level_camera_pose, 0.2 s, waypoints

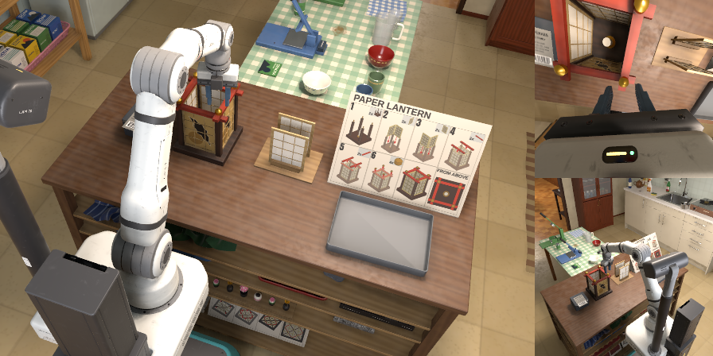R -77 1024 1151, 0 100 0, 100 0 -5, 40. Base. Camera 1282, 5 76 64, 100 -6 0
R481756538500600500600500495040 B500500500

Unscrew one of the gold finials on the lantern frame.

R481760538
